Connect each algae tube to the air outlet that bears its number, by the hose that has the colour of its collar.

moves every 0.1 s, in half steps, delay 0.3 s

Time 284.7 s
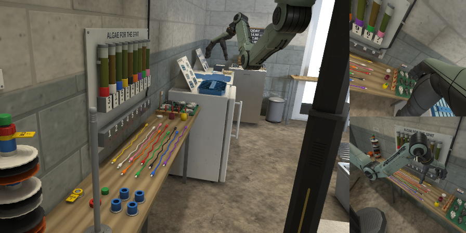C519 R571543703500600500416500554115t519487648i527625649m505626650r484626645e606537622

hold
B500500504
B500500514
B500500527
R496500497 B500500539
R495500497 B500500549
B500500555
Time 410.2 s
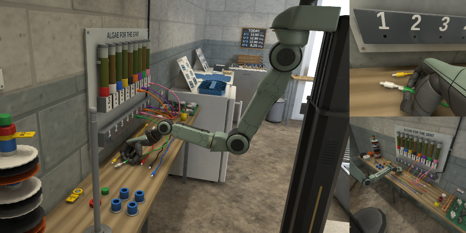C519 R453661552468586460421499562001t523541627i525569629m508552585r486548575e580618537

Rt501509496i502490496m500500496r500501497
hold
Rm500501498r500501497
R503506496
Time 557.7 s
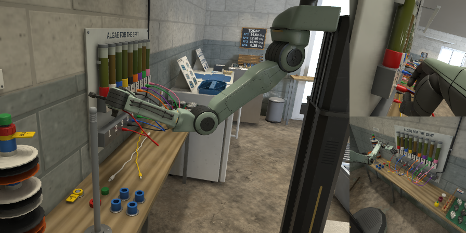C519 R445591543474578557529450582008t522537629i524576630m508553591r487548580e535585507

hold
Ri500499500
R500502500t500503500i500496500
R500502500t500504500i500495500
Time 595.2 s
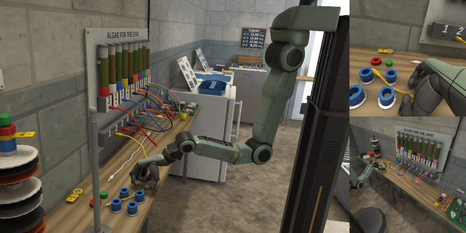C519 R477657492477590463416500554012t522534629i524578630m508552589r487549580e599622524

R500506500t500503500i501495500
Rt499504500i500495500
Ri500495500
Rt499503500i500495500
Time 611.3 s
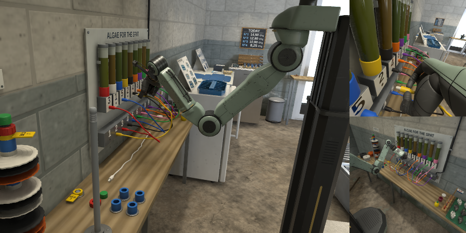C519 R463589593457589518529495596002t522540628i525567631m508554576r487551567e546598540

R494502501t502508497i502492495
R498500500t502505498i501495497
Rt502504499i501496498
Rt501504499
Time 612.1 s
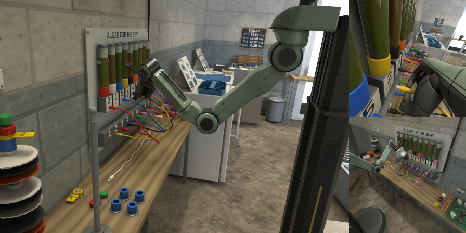C519 R459591594458589518530495595003t523539628i525568631m508554576r487551567e545597541

R493500503502496502500
R487500503502492502500
R485500505502492502500
R480500506500494502500
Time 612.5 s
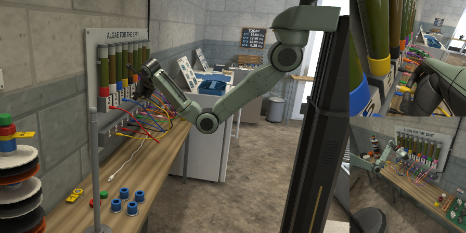C519 R459591594457588518528495596003t523539628i525568631m508554576r487551567e545597541

R481500504500496502500
R483498503
R491500502
Rt501505498
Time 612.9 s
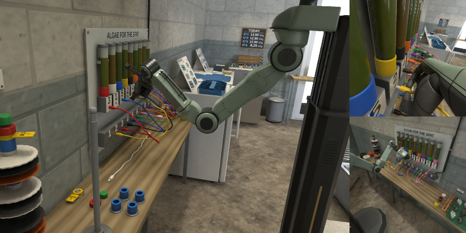C519 R455591595455588516524495597003t523539628i525568631m508554576r487551567e544596542

hold
Rt501506498i501494497
Rt501507498i501493497
Ri501492496
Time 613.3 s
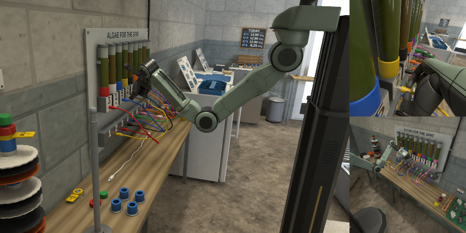C519 R454591595455588516524495597002t523540628i525567630m508554576r487551567e544596542

Rt502508497
Rt502509497i502491495
Rt502511496i502489494r500500501
R494500499t503518491i504483489m500499501
R490498500t504524487i505477484
R487498501500504500500t504524486
R485498501500508500500t504525486i505476483
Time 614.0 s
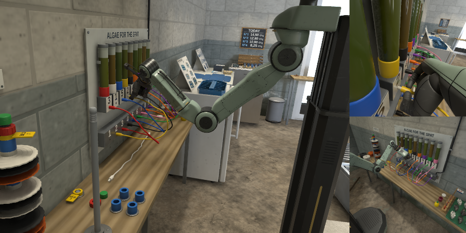C519 R454591595455588516524495597001t522540628i525567631m508554576r487551567e543596542

R483498503500510500500i506476483m500501499
R481498504500510500500
R479500504500510500500
R476502505500510500500
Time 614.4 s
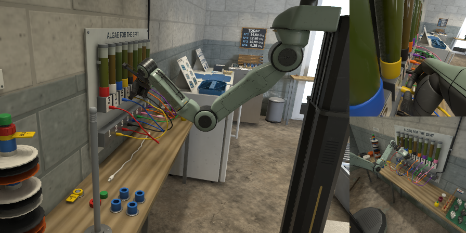C519 R452591595455588518528495596000t521541628i525567631m508554576r487551568e541594541

hold
R481504504500502500500
hold
hold
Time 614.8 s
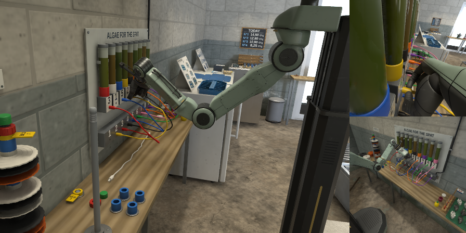C519 R451590596457588520534495594001t518541628i524567631m508554576r487551568e539591541

R489504504
hold
R485502505
R482502507
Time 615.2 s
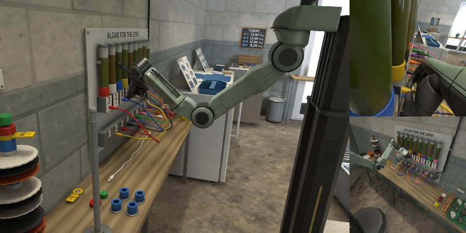C519 R450590596456588521535495594001t518541628i524567631m508554576r487551568e538591541

hold
R487504503
R496502501
R500502500
R502502498
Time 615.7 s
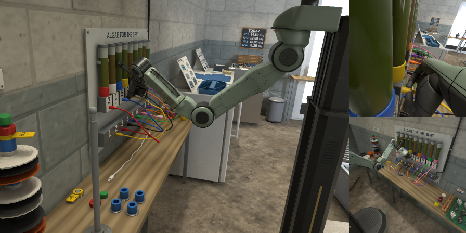C519 R450590596457588521535495594001t518541628i524567632m508554576r487551568e538590541

R504502499
hold
hold
R500500500t505520489i505480487
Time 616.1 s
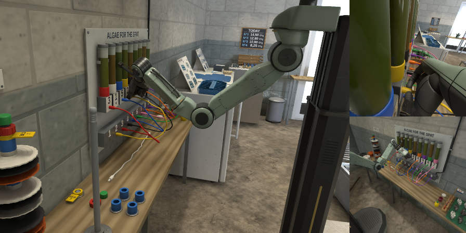C519 R450590596456588521535495594001t519541628i524567632m508554576r487551568e539591541

Rt502508497i502492496
Rt500499500i500500501
R502498498500498502500i500501500
R515486495500492500500t500499500
R532468492500484500500t500499500i500501499
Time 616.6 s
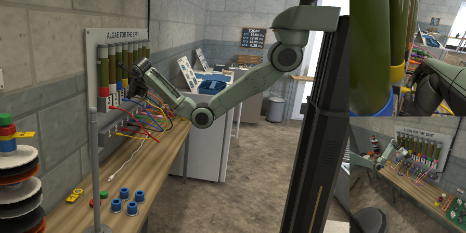C519 R451590596457588521535495594001t520540628i525567632m508554576r487551568e539591541

R539454490502478500500t500497499i499502499
R535450487502476500500t501494500i499508499m500499505r500498504
R527452471502472500500t502491502i499510499m500498509r500499506
R521458449502468500500t502491501i499510500m500498509r500499506
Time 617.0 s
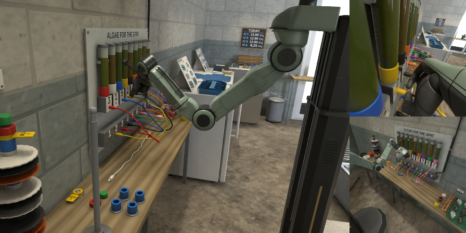C519 R455585594455588517527495596003t519539628i524569631m508554576r487551568e541593541

R518472422506466501500t501495500i499506500m499500507r500499507
R516484403508466502500t501499500m499500505
R513492397508468500500t501502500m500500503r500499504
R513498397506470499500m500500502
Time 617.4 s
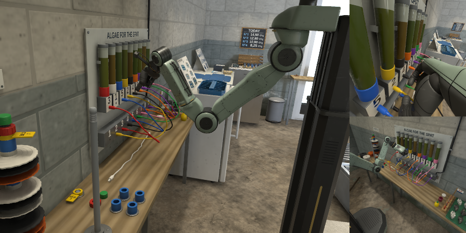C519 R461575583451587507501492600019t521529629i523581631m508552586r487549576e545598539

R513508397506470499500
R513514397506470499500
R513518397507470497500
R513522399509470498500
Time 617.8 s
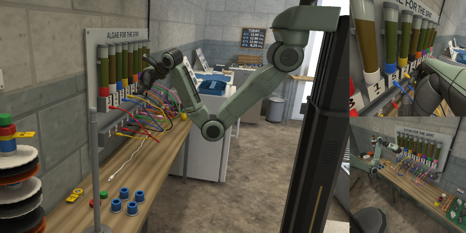C519 R464574559450586501477486596018t522530629i523582631m508552589r487548580e551603529

R513528400509470498500
R513532400507472495500
R512536402505472495500
R513542407505472497500
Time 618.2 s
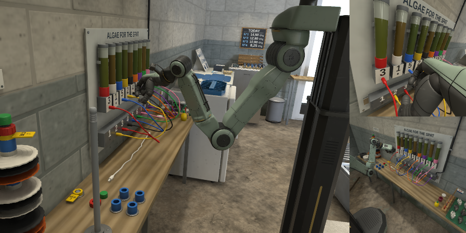C519 R468579536452587496456480588018t522530629i523582631m508552589r487548580e560609521

R512552413503470496500
R509564420499468494500
R506576432497466493500
R504584442493466494500
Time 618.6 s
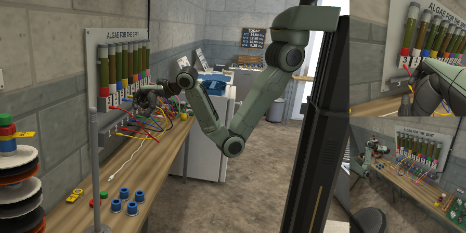C519 R470587518455589491440478577018t522530629i523582631m508552589r487548580e567612516

R504592454489468494500
R501598465487468493500
R499602477487468495500
R497604485485470495500
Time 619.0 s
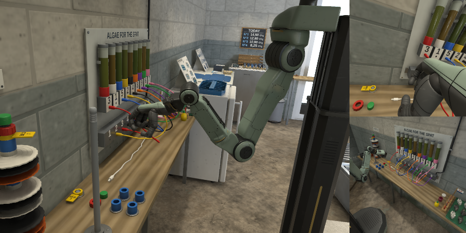C519 R472607501465591477420484558018t522531629i523582631m508552589r487548580e581618519

R494606491483470492500
R487606495483472492500
R471598512485476495500
R452584533489480496500
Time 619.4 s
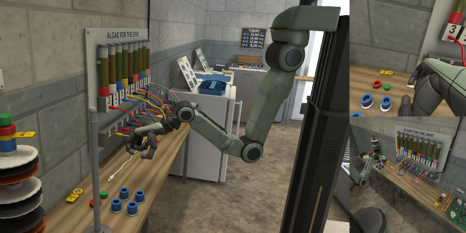C519 R472627496476590463409492541018t522531629i523582631m508552589r487548580e589620523

R436556554492488498500
R423532568496496499500
R418518571
R419512567
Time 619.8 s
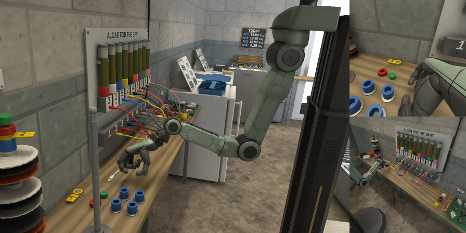C519 R465647499488586451403500524018t522531629i523582631m508552589r487548580e588620526

R432508553
R447506538
R469502522502502502500
hold
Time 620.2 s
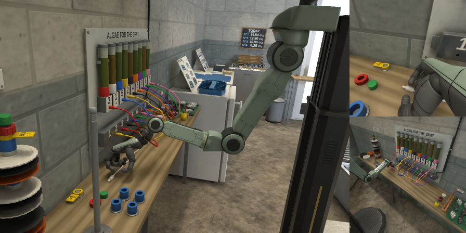C519 R448651513489586449403501523018t522531629i523582631m508552589r487548580e572615531

hold
hold
hold
R499516496t500502500i501498500
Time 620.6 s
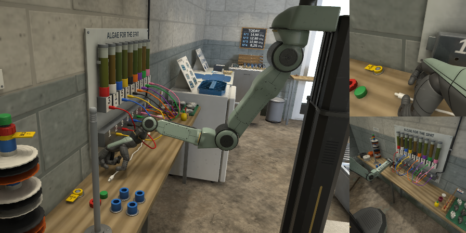C519 R443652516488586450403500523018t522531629i523582631m508552589r487548580e565612533

R500532492t500504500i501495500
R500540490t500504500i501495500
R500536492t500503500i500495500
R501528496500502500500t500502500i500495500
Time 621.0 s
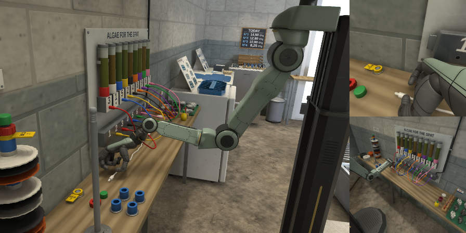C519 R443654515488586450403500523016t522532629i523581631m508552589r487548580e566612533

R502520500t499502500i500495500
R500510502500500500500t500503500i501495500
R500506502i501495500
Rt499503500i500495500
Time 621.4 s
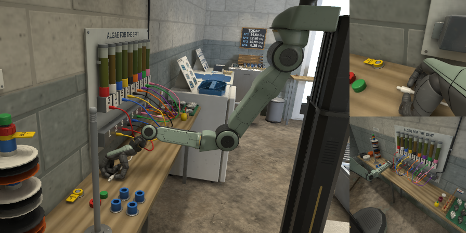C519 R443661514487586450403500524008t523536629i524573631m508552589r487548580e566612532

R500506500t499503500i500495500
Rt499500499i500498499
Rt499505498i501494497m500500498r500500498
Rt500509496i502490495m500500496r500500496
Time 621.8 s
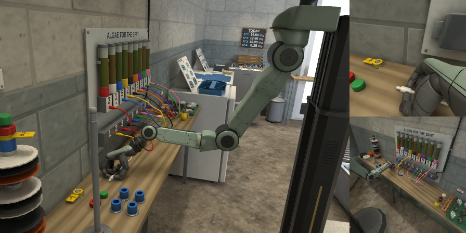C519 R443661514488586450403500524003t523538629i524569631m508552589r487548580e566612532

Rt500511496i502489495
Ri502490495m500500496r500500496
Rm500500496r500500497
Rm500500496r500500497
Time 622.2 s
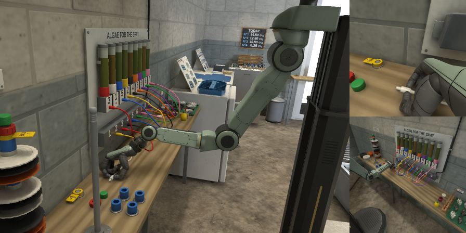C519 R443661514488586450403500524002t523539628i525567631m508552586r487548577e566612532

Rm500500496r500501497
R502500500
R506482499m500500496r500501497
R511462494t500509496i501491495r500501497
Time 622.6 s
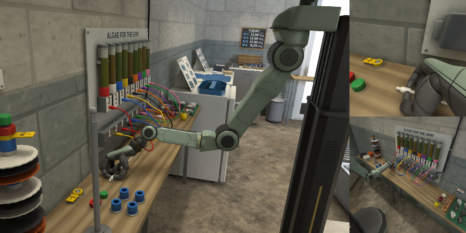C519 R443661514488586450403500524001t523539628i525567631m508553581r487548573e566612532

R524456483t501506498i501494497m500501497
R539464467t501505498i501495497r500501498
R558478449t501506498i501494497m500501499r499502499
R573488435t501508497i502492496
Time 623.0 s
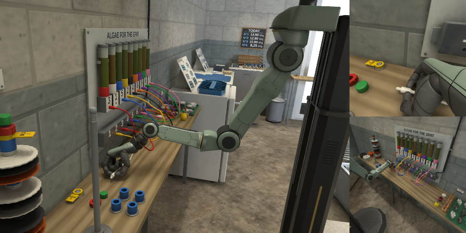C519 R446655513487586450403500524002t522539628i525567631m508553577r487550568e569614531

R580486429t501509496i502491495r500501500
R577476432498500502500t501510496i502490495
R559446451499502504500t501511495i501490494
R537418471499504506500
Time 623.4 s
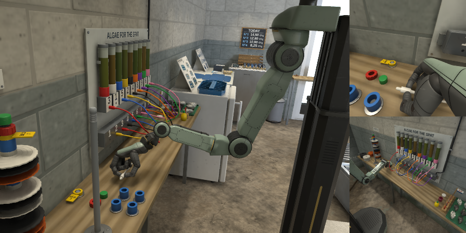C519 R458652502487586451403500524002t522539628i525567631m508554576r486552567e579618528

R509400494496506507500
R492396511496506507500
R484392519498506508500
R484392519498506508500
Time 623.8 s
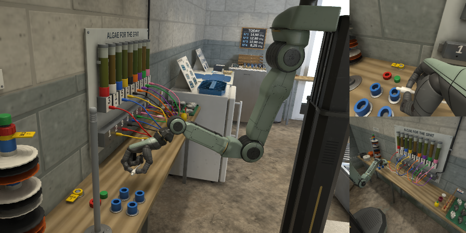C519 R469638492482585450404495527002t522539628i525567631m508554576r486552567e590621526

R482394519498506508500
R482396519500508508500
R480396518500508508500t502509496i502492495
R476394517500506508500t502508497i502493496
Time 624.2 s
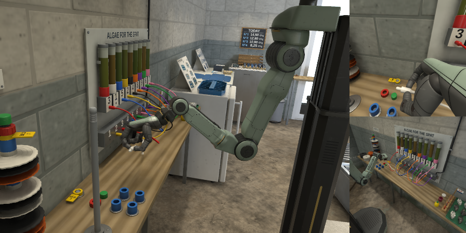C519 R466614496474583450406490532002t522539628i525567631m508554576r486552567e584619525

R474396519501506506500t501507497i501494497
R474398519501508506500t501505498i500495498
R474398519501508506500
R472396519503508505500
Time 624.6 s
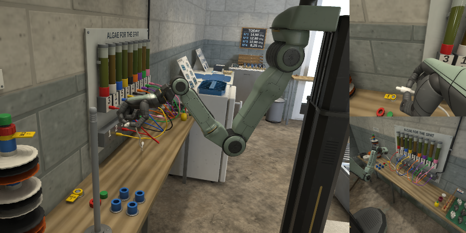C519 R461591500466581452409484538002t523539628i525567631m508554576r486552567e571614525

R469398520504508503500
R465398519503506505500
R465398519503506505500
R465400519504508503500
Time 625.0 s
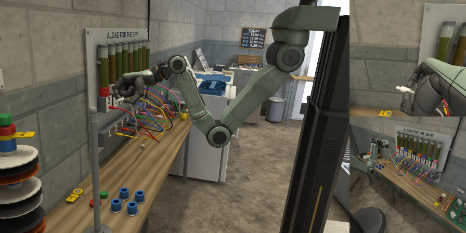C519 R453565505459580456412480544002t523539628i524567631m508554576r486552567e549601524

R465400519504512503500
R467404522503514505500
R477422524501522504500
R491452525499532504500
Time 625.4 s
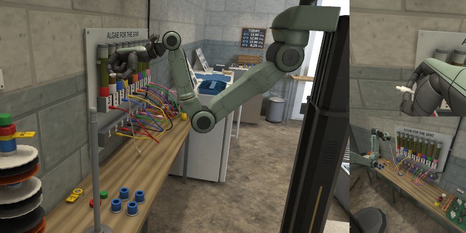C519 R445543510455580460416477549002t523539628i524567631m508554576r486552567e533585524

R510504520497536504500t500507497i501493496
R528552514496536501500t501508497i502492496
R539584510494536501500t501509496i502491495
R544598513494536499500t501510496
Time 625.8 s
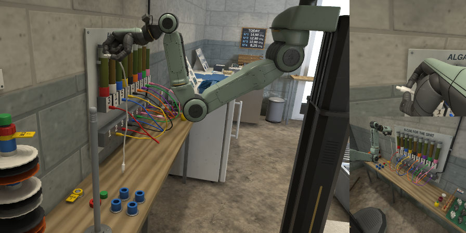C519 R443533516446578470428475565002t523539628i524567631m508554576r486552567e528578519

R545600522496538497500t501511495i501490494
R542594531497538495500
R538584543499538496500i502490494
R534572554501538494500
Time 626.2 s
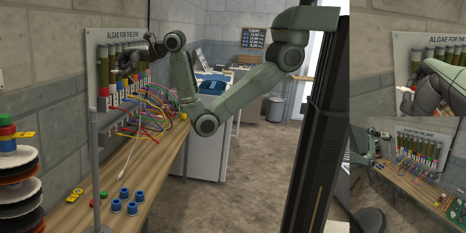C519 R451552520439577482449479583002t523539628i525567631m508554576r486552567e541594514

R527558565504538491500
R524546572506538489500
R519540577508538489500
R512538578508536489500
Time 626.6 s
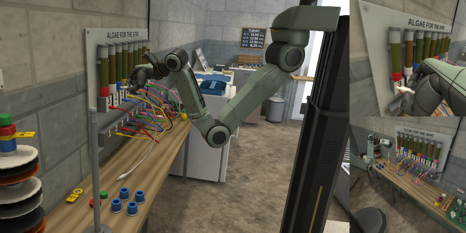C519 R458566530439579497470480593002t523539628i525567631m508554576r486552567e550601514

R502538570506536491500
R492538558506534491500
R486538540506530493500
R480536527503524496500
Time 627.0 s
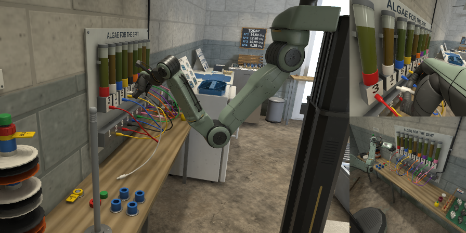C519 R461574548447583517496477597002t523539628i525567631m508554576r486552567e551602517

R476536519500522498500
R472536515500522498500
R471534510500518498500
R474530507500516498500
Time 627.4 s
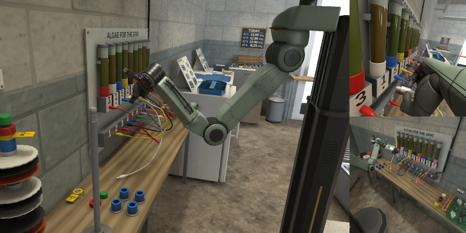C519 R458583556455584530515474595002t523539628i525567631m508554576r486552567e548600519

R483522503500512498500
R490510500
R496504501498502500500t502509496i502491495
Rt501506498i501494497
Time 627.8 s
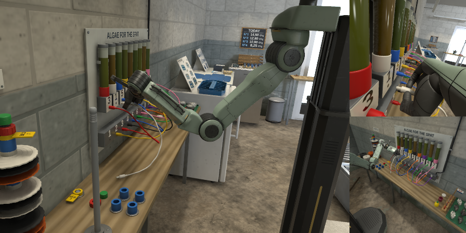C519 R452590559461585536528474592002t523539628i525567631m508554576r486552567e543596519

Rt501505499i501495498
hold
Rt501505498i501495497
R498500500
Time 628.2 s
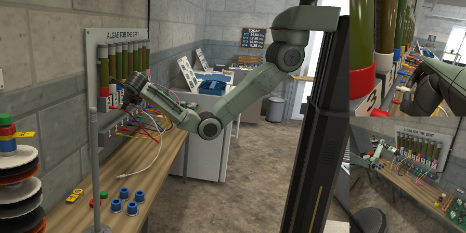C519 R452591559462585536530474592002t523539628i525567631m508554576r486552567e542595519

R491500504502498502500
R484500507
R482502507500500502500
R483500505500500502500
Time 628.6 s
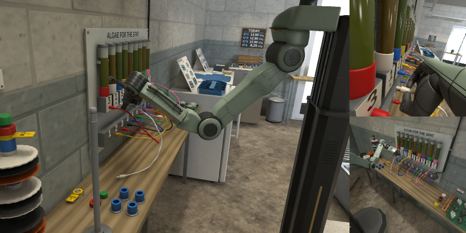C519 R451591559462585536530474592003t523539629i525567631m508554576r486552567e542595519

R483498503
R487498503
R493498503
hold
